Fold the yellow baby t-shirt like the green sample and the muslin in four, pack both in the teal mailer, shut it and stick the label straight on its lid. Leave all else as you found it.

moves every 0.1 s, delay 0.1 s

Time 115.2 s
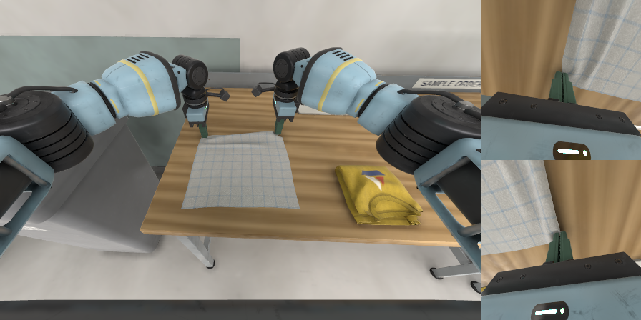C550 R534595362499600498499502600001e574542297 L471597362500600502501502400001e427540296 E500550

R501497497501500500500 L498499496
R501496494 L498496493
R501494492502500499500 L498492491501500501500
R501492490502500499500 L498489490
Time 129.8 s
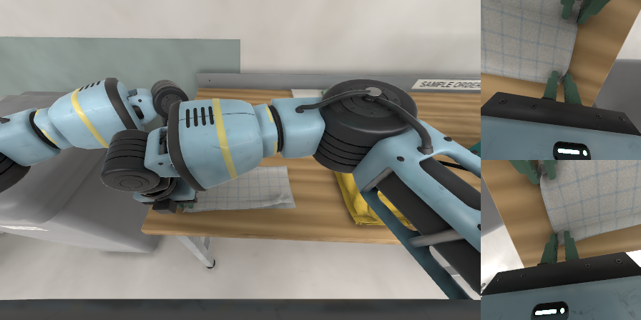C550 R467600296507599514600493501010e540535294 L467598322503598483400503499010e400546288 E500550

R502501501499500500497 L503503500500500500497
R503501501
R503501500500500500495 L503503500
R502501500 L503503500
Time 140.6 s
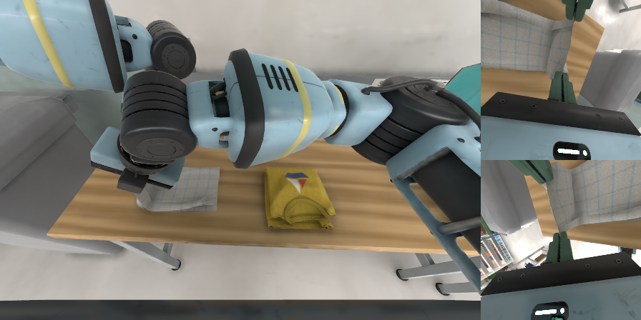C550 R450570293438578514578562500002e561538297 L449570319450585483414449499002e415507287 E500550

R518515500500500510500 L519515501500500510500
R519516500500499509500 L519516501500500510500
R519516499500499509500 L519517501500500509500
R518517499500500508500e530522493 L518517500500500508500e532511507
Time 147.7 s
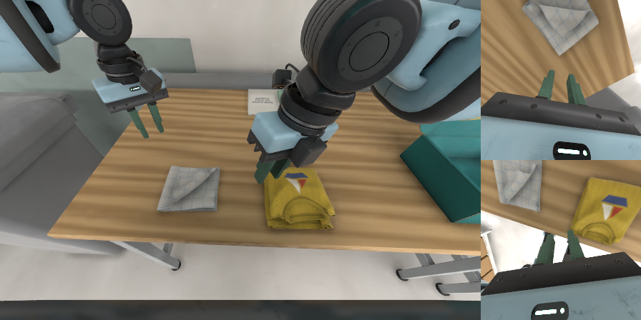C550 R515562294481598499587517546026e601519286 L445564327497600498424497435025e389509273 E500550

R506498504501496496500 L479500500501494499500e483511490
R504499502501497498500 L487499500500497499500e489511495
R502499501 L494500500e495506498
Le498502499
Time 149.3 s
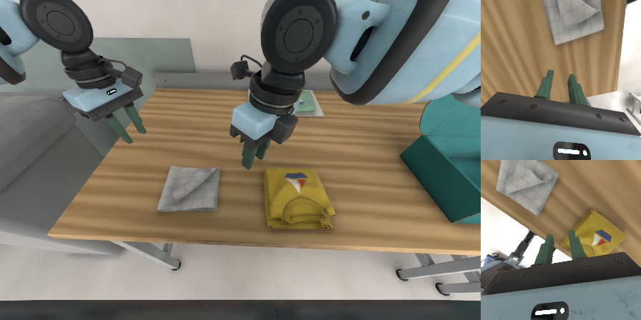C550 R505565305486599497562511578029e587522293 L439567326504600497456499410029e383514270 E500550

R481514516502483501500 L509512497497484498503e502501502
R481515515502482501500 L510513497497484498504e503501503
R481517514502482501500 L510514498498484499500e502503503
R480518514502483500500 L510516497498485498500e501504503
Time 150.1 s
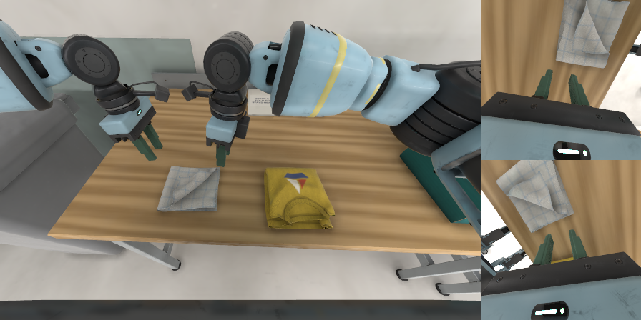C550 R488580318486599494515508599035e568533297 L448580323512599495500495400033e385518273 E500550

R485527509500490501500 L513525498
R488523507500493501500e487510500 L511522498500500499500
R492516504501495500500 L507515498
R495510503501497500500 L504509499
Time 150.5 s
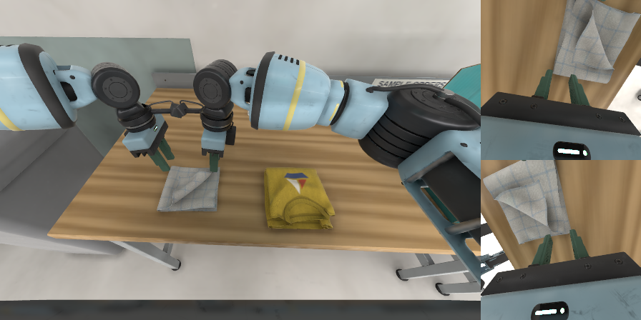C550 R482590321486599492501508600035e562538297 L453591322514599494501494400033e387522276 E500550

L503504500
L501502500
hold
R500500500
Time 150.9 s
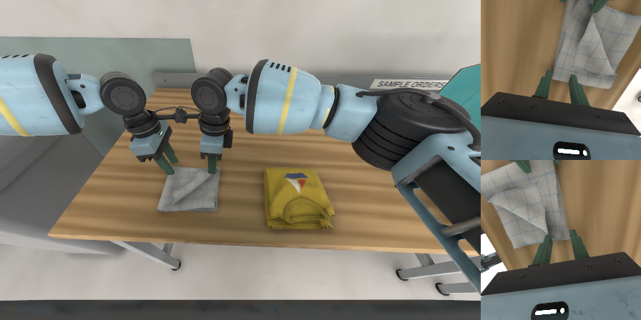C550 R481592322486599492499508600035e561539297 L454592322514599494501494400033e387523277 E500550

hold
R500502500 L500501501
R499504501500500500505 L500503502500500500503
R499506501 L500506502e502498501
R499508501501500500500 L500507502e503499502
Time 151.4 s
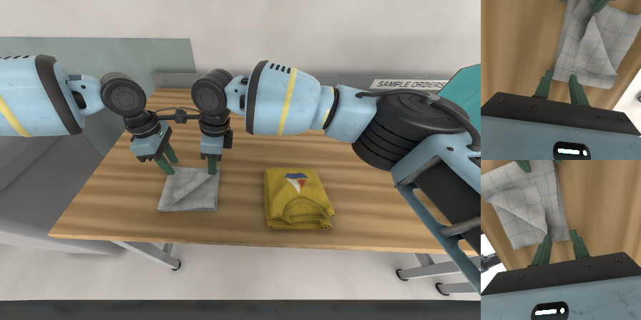C550 R481593322486599492499508600040e561540297 L454593323514599494501494400036e387523277 E500550

R499509500 L500507501
R500508500 L500507500
R500507500 L499507500
R500505500 L500505500
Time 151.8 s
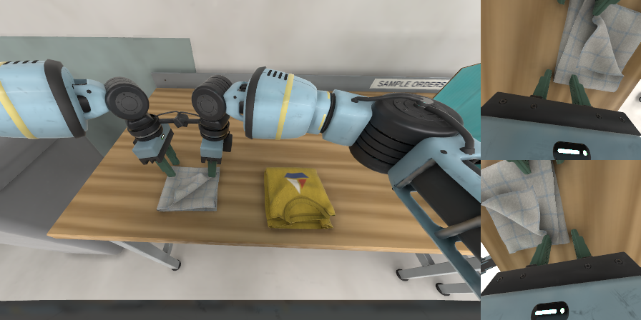C550 R481596322486599493499507600040e561541297 L454596323514599494501494400036e388523278 E500550

R500503500
L500501500
hold
hold
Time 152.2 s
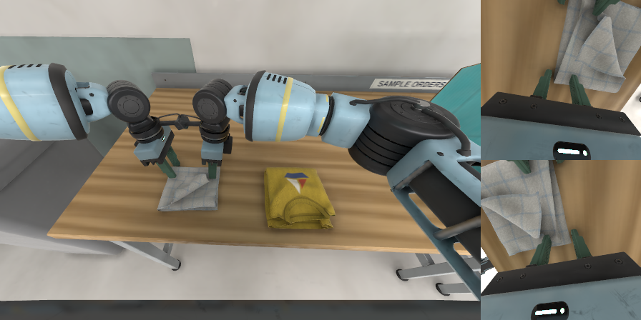C550 R481597322486599493499507600040e561542297 L454597323514599494501494400036e388524278 E500550

hold
hold
R500501501
L500502500
R500501500
hold
hold
R500502500
R500503500
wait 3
R500503499499500500495 L500502499500500500495
R500503498499500500490 L500502499500500500491
R500503497 L500502498
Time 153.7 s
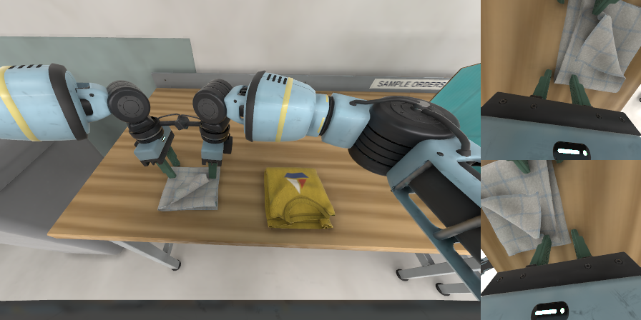C550 R481597322486599493499507600033e561542297 L454597323514599495501494400036e388524278 E500550

R500502496500500500492 L500502497500500500486
R500502496 L500502497
R500503498500500500494 L500501498499500500486
R500503498 L500502498
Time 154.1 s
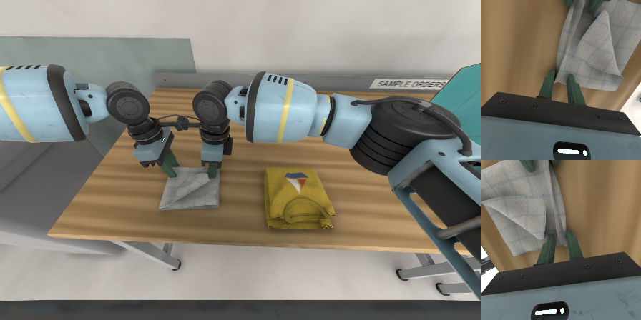C550 R481597321486599493500507600018e561542298 L454597322514599494501494400017e387524278 E500550

R500503498500500500493 L500502498500500500494
R500502497 L500502498
R500503497500500499495 L500502498500500500496
R500503497 L500502497
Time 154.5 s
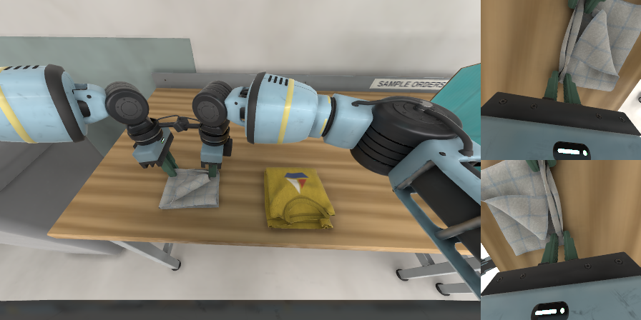C550 R481597320486599494499506600012e562542298 L454597321514599494501494400012e387524277 E500550

R501503497499500500495 L499502497500500500495
R501502497499500500495 L499502498
R501502497 L499502498
L499502498
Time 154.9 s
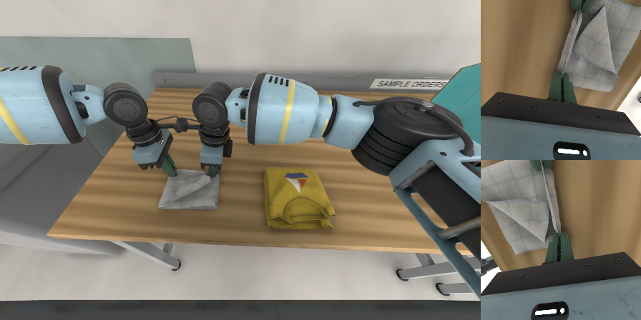C550 R481597319485599493500507600003e562542297 L454597320514599494501494400003e386524277 E500550

hold
hold
hold
R501501498 L499501498
R501500497 L500499497
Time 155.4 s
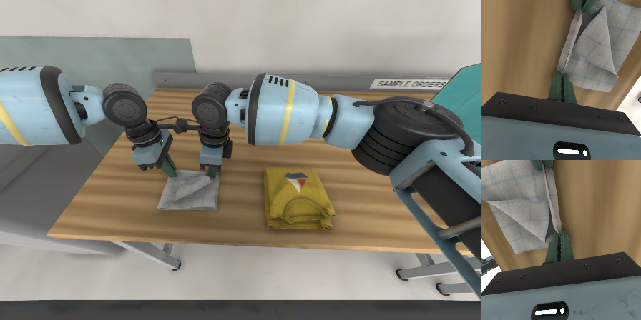C550 R481597318486599493500507600003e562542297 L454597320514599494501494400003e386524276 E500550

R501497495 L500497495
R500494494 L499494494
R500490491501499500500 L499490491
R500487489e504489500 L500487489
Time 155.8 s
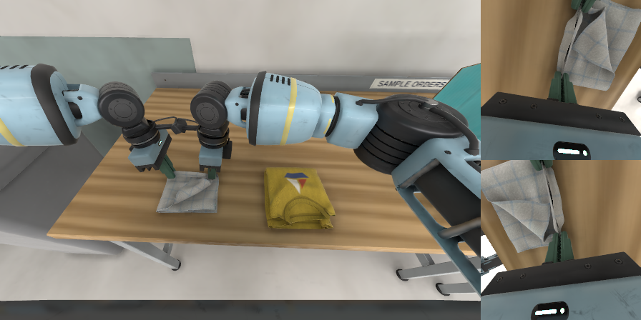C550 R481595315486599493499506600003e563541297 L454594317514599494501494400002e385523275 E500550

R501484487501500500500 L501484487501500500500
R501482486 L501482485
R501479484 L500479483e493487489
R500476483501500500500 L500477482
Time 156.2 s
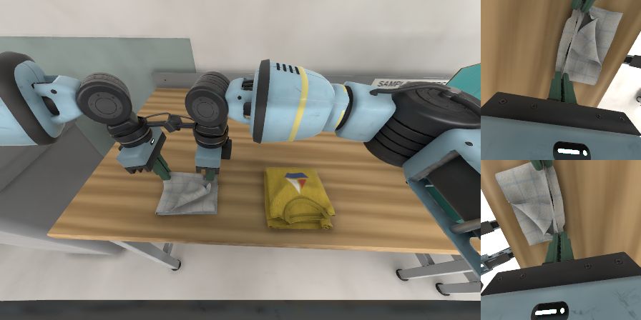C550 R481587309486599495499505600003e565536297 L454586310514599496501495400002e382519271 E500550

R500475482 L500476482500501500500
R500476482 L500476482
R500475485500500500500 L500475484501500500500
R501474488501500500500e500482498 L501474488e494497492
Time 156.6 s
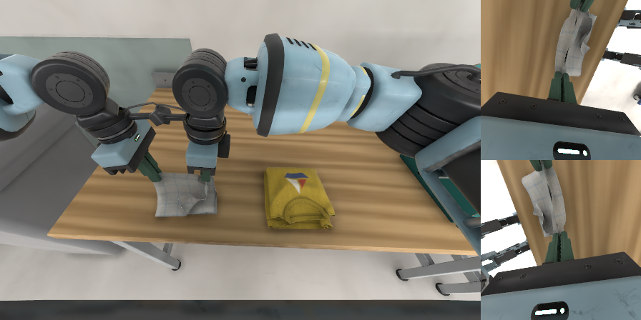C550 R481576302486599496499504600003e566530297 L454576303514599497501497400002e379515266 E500550

R502473491 L502473492e497501497
R504472494 L504473494500500500500e499502500
R508472497501500500500 L507472497501500500500e505496503
R511472498 L511472499
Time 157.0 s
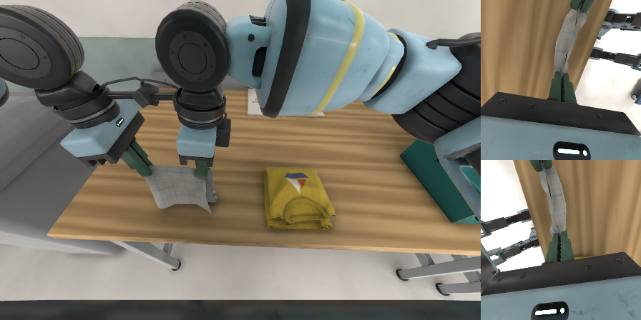C550 R483566299486599497499503600003e567524296 L455565300514599498501497400002e378515265 E500550

R513474499 L513474500e511492508
R514478501500500499500 L514478501e511496510
R516480503 L515481503501500500500e513494510
R517481504501500500500 L517481505
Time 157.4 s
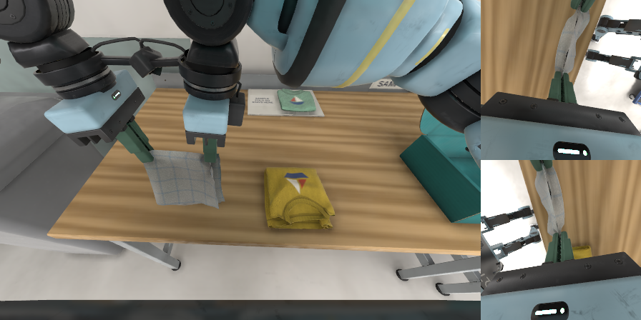C550 R489554299486599498499502600003e572517294 L462554300514599499501498400002e384511269 E500550

R520481506 L519481506
R522483507 L521482507
R523485509 L522484510
R524486511 L524486511501500500500
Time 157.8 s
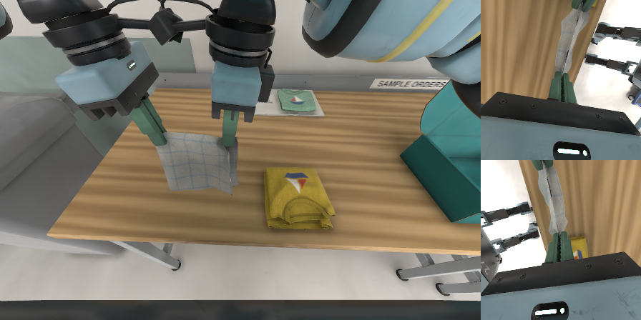C550 R498546302485599499499501600003e580515292 L471546303514599499501499400002e392506274 E500550

R525488512 L524488511
R524489511e518495494 L523489511e524489509
R522492510 L521492511501500500500
R519494509501501499500 L518494510
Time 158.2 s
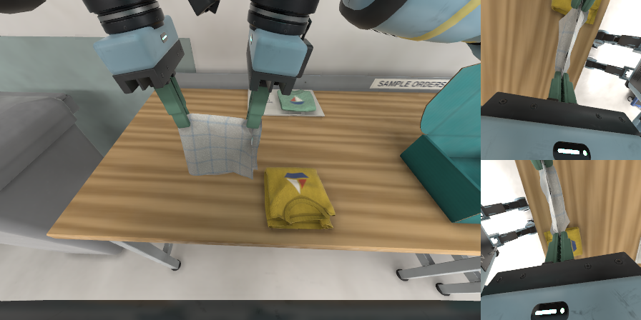C550 R508541307485599499499501600003e587514290 L481541308514599500501500400002e402502279 E500550

R515496508 L514496509
R512497507 L511498507
R509499505 L508499505
R506499503 L505499503
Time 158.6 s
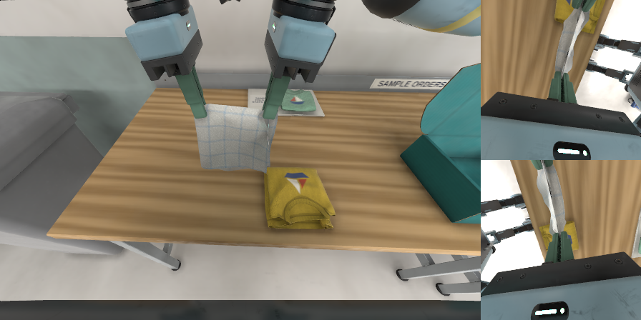C550 R514540310486599500500500600003e591514289 L486539310514599500501500400002e408501281 E500550

hold
hold
hold
hold
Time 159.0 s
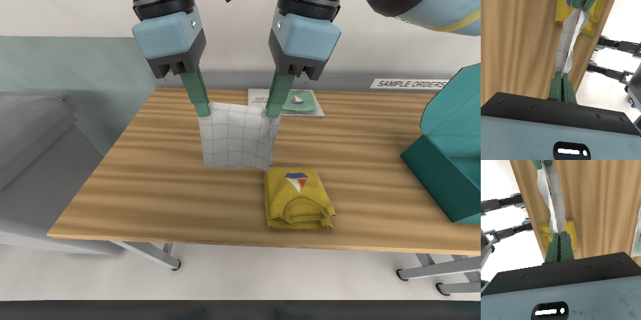C550 R514540310486599500500500600003e591514289 L487539311514599500501500400002e409501281 E500550

hold
hold
hold
R500497500 L500497500
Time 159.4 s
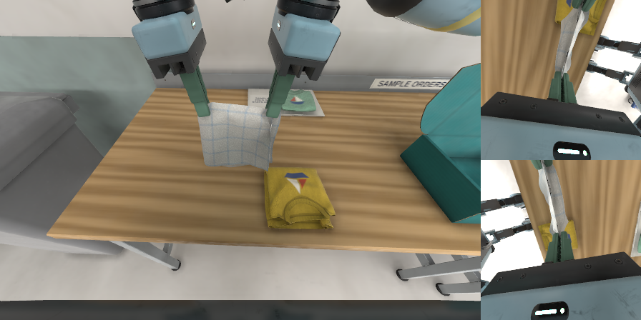C550 R514540310486599500500500600003e591514289 L487539311514599500501500400002e408501281 E500550

R500493500 L500493500
R501489500 L500488500
R501487500 L499487500
R500488500 L499488500
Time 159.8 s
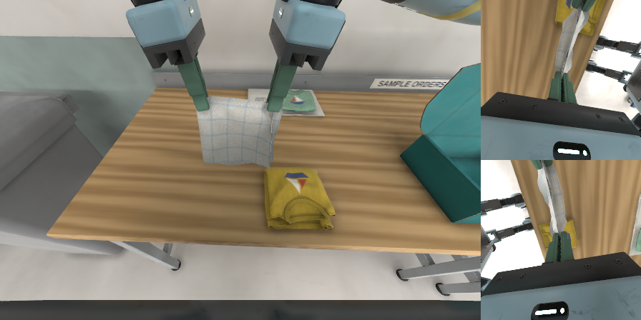C550 R514536310486599500500500600003e590512289 L487535311514599500501500400002e409500281 E500550

R500491500 L500491500e502493497
L500495501
hold
hold
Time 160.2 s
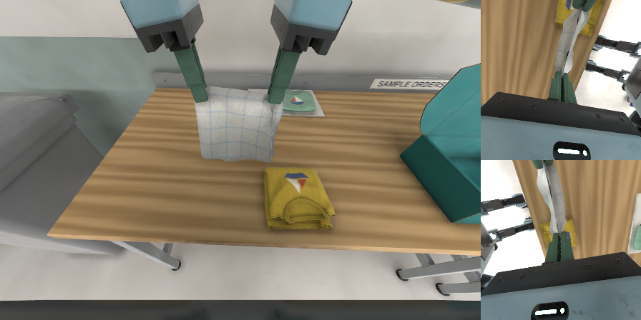C550 R514534310486599500500500600003e589511289 L487533311514599500501500400002e410498280 E500550

hold
hold
hold
hold
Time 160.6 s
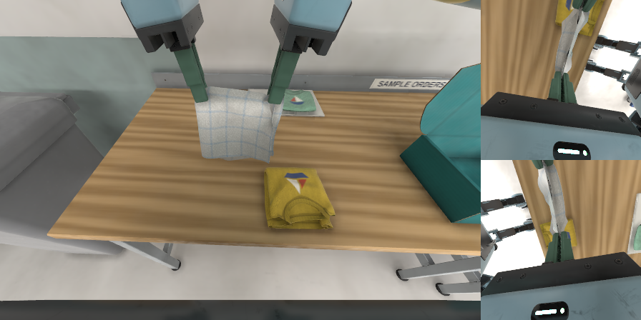C550 R514534310486599500500500600003e589511289 L487533311514599500501500400002e410498280 E500550

B500498500
B500496500
B500493500
B500491500
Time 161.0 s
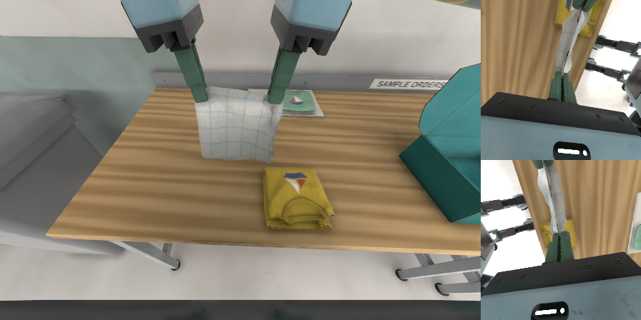C550 R514534310486599500500500600003e590511289 L487533311514599500501500400002e410498280 E500550

B500489499
B499487499
B499485499
B500482500
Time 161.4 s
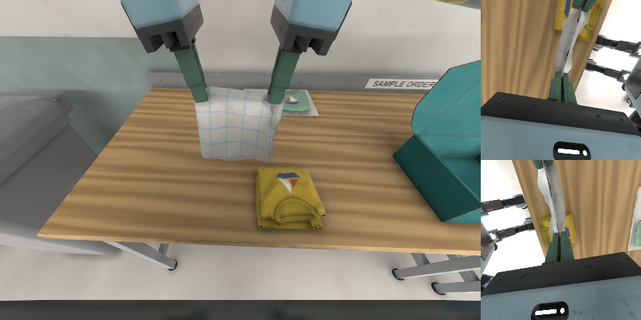C550 R514534310486599500500500600003e590511289 L487533311514599500501500400002e410498280 E500550

B500480499
B499479499
B499477499
R500499499 B499475499
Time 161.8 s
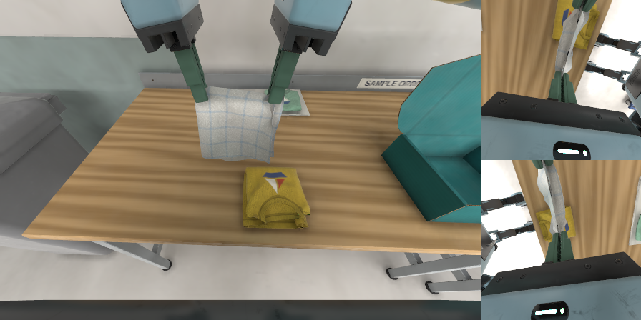C550 R514534310486599500500500600003e590511289 L487533311514599500501500400002e410498280 E500550

B499473499
B500471499
B500469499
L500500500 B499468499
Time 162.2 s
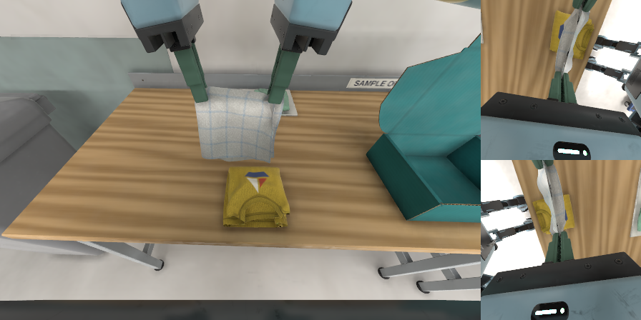C550 R514533310486599500500500600003e589511288 L487533311514599500501500400002e410498280 E500550

B499467499
B499466499
B499464498
B499463498
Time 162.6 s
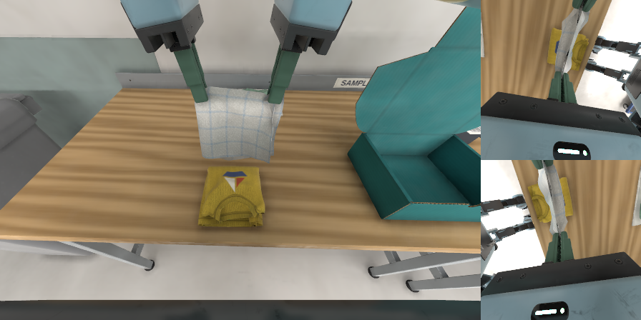C550 R514533310486599500500500600003e590511288 L487533311514599500501500400002e410498280 E500550

B499462499
B499462499
B499461498
B499460498
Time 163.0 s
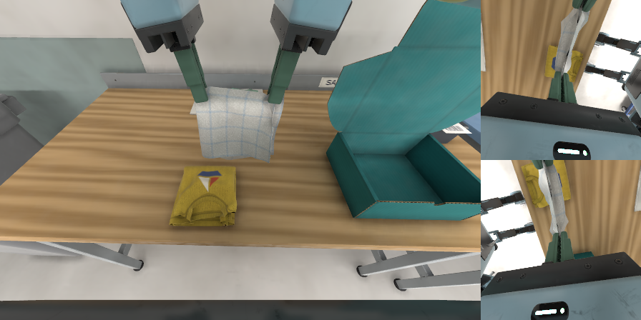C550 R514533310486599500500500600003e590511289 L487533311514599500501500400002e410498280 E500550

B499460499
B499460499
B499460498
B499459498
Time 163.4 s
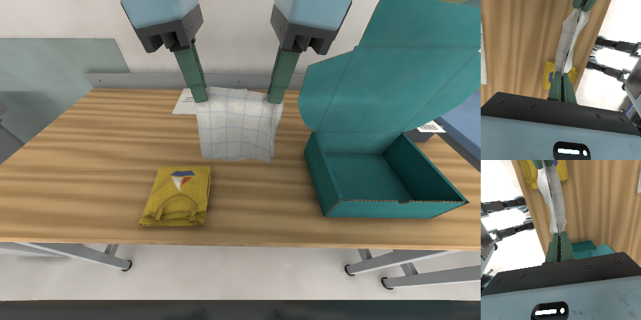C550 R514533310486599500500500600003e590511289 L487533311514599500501500400002e410498280 E500550

B499459499
B499460499
B499461498
B499461498
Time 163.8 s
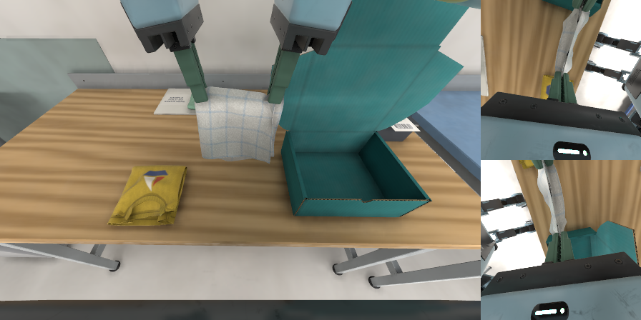C550 R514533310486599500500500600003e587511289 L487533311514599500501500400002e407498280 E500550

B499461499
B499462499
B499463498
B499464498
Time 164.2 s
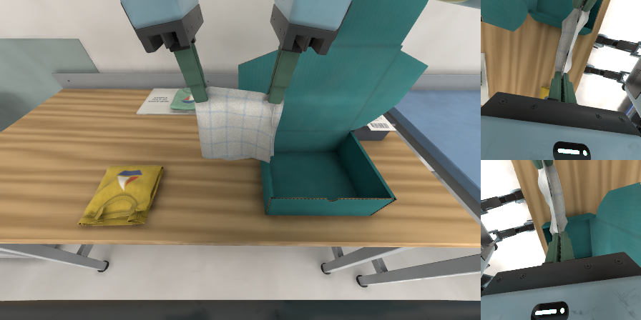C550 R514533310486599500500500600003e589511289 L487533311514599500501500400002e410498280 E500550

B499465499
B499467499
B499468499
B499470499
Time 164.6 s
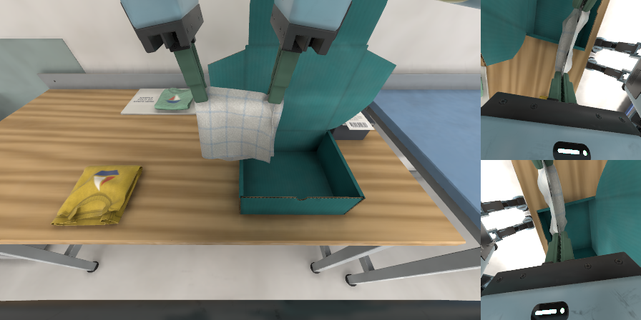C550 R514533310486599500500500600003e589511289 L487533311514599500501500400002e410498280 E500550

B499471499
B499473499
B499474499
B499476499
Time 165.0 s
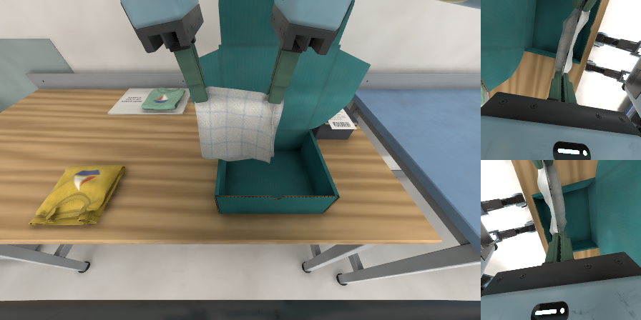C550 R514533310486599500500500600003e589511289 L487533311514599500501500400002e410498280 E500550

B500478499
B500480499
B500482499
B499484499
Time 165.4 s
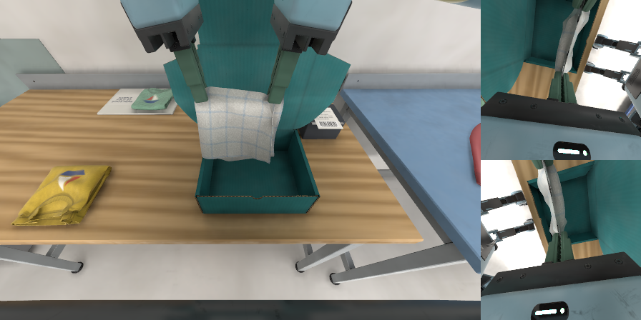C550 R514533310486599500500500600003e589511288 L487533311514599500501500400002e410498280 E500550

B499486500
B500488500
B500491500
B500493499
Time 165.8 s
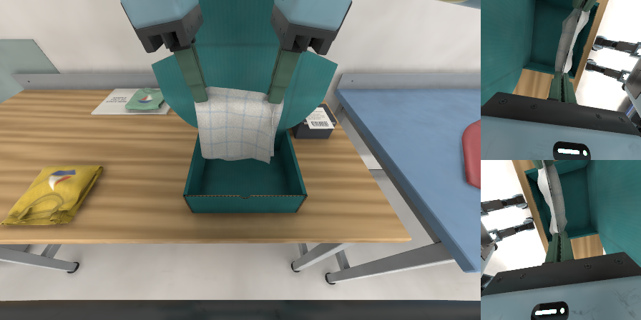C550 R514533310486599500500500600003e589511288 L487533311514599500501500400002e410498280 E500550

B500495499
hold
hold
hold
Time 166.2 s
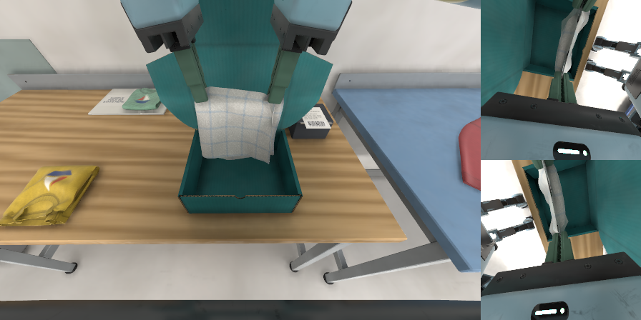C550 R514533310486599500500500600003e589511289 L487533311514599500501500400002e410498280 E500550

hold
hold
hold
R500500500 L500500500
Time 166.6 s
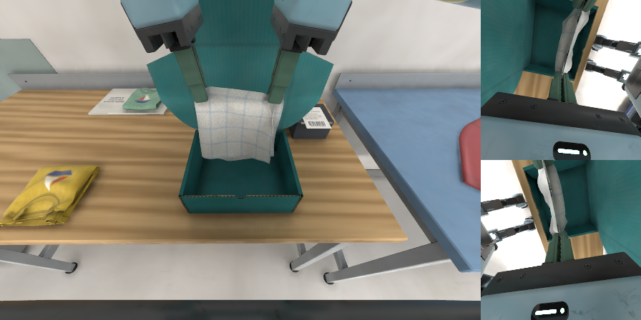C550 R514533310486599500500500600003e589511289 L487533311514599500501500400002e410498280 E500550

hold
hold
R500502499e502497498 L500502499
R500504498e504496497 L500504498
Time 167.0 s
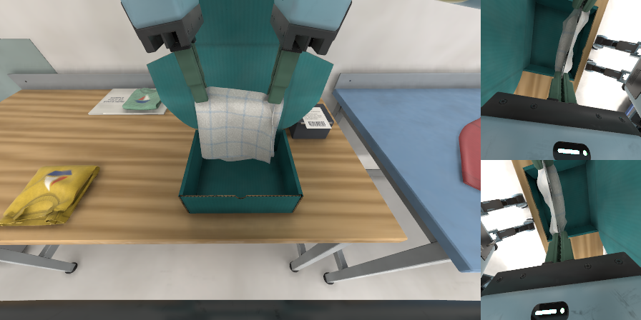C550 R514534310486599500500500600003e590510288 L487533311514599500501500400002e410498280 E500550

R501506497e505497497 L500507497
R501509495e506498497 L500509495
R501512494 L501512494
R501514493 L501515493
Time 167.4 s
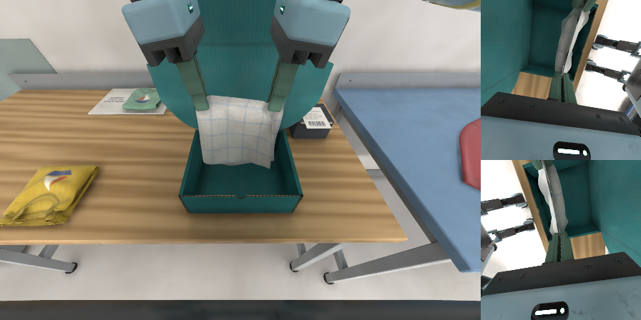C550 R514537308486599500500500600003e592510287 L487537309514599500501500400002e409499280 E500550

R502518492 L501518491
R502521491 L501521490
R501522490 L501523490
R501524490 L500525490e495506501
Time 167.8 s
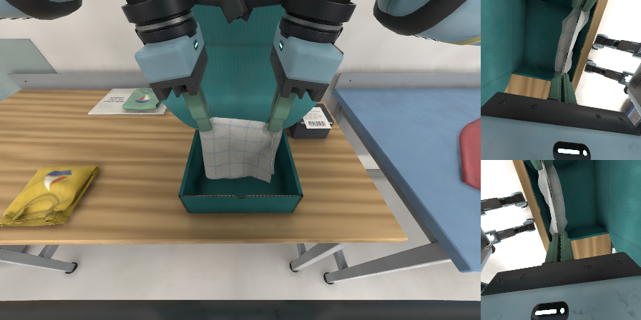C550 R515546304486599500500500600003e595514288 L488546305514599500501500400002e406503281 E500550

R501525491 L500526491
R501524493500499500500 L500525492
R501523495e505508500 L500524494
R501523497 L500522497
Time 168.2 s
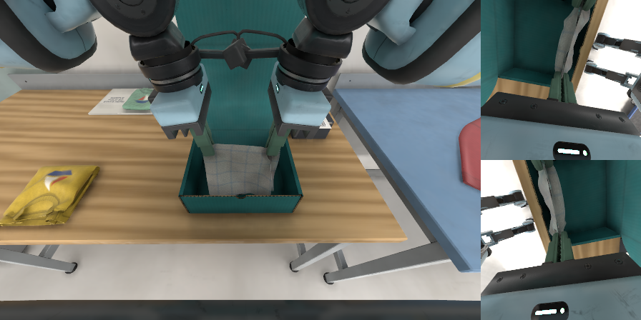C550 R515557301486599500499500600003e598519288 L488557302514599500501500400002e404507282 E500550

R500521498 L500521499
R500519500 L499519501e501506503
R500516503 L499517503e500504502
R500514506e501514503 L500514504
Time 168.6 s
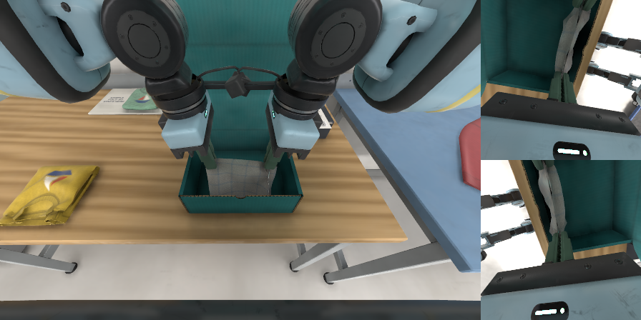C550 R515565301486599500499500600003e598523289 L488566302514599500501500400002e404510284 E500550

R500513508501500500500 L500512507501500500500
R500511509 L500510510
R500509510502500500500 L499510511502500500500
R500508511 L499509511
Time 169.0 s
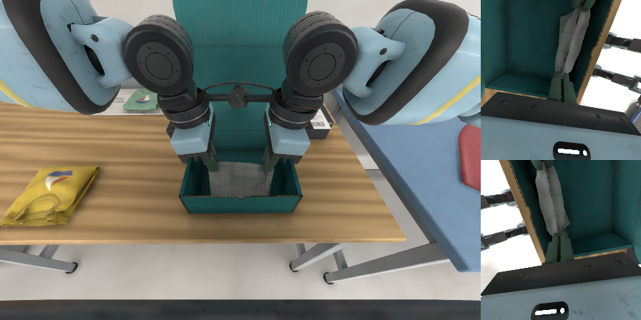C550 R515571305486599502499498600003e598528290 L488571306514599502501502400002e405513285 E500550

R501508512501500500500 L500508512502500500500
R501509512501500500500 L500509512
R500510512502500500500 L500510511501500501500
R500511511 L499510511502500501500
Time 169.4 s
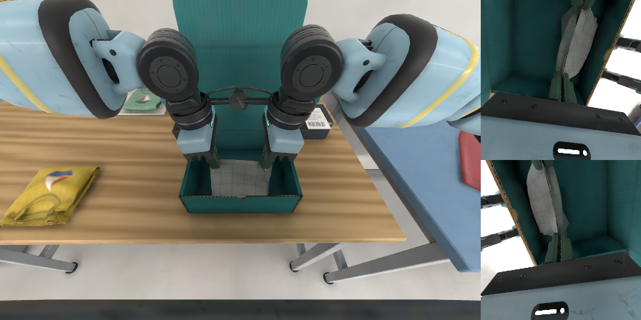C550 R515575311486599504499496600003e598530290 L488575311514599504501504400002e406515286 E500550

R500512511502500500500 L499511511502500500500
R501512511 L499513511
R501512510502500500500 L500513511502500500500
R500513510 L500513510
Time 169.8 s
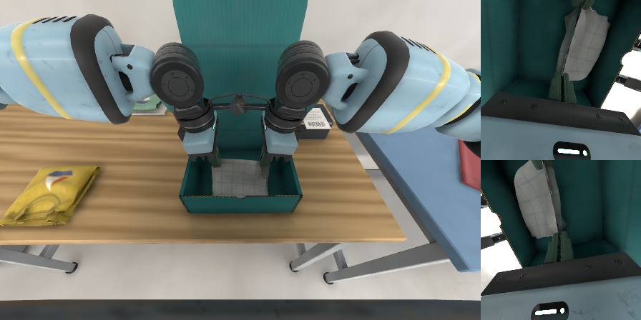C550 R515580315486599506499494600003e597533291 L488580316514599506501506400002e407519288 E500550

R500513510502500500500 L499513509502500500500
R500512510 L499512510502500500500
R501511509502500500500 L500511509503500500500e502501501
R501511509503500500500 L500511508
